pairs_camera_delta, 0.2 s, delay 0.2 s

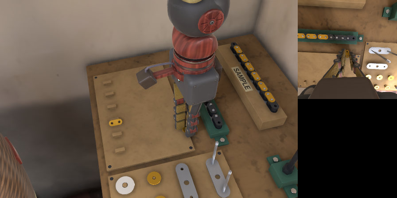R 81 54 599, 5 64 76, 31 71 -63, 12. Base. Camera 1281, -6 -64 -76

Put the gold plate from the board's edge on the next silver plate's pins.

position x=+0 y=-6 z=-7 rotation rx=+0.0 ry=-0.2 rz=-0.5 grip=-4 | base forward=+0 left=+0 turn_left=+0.0
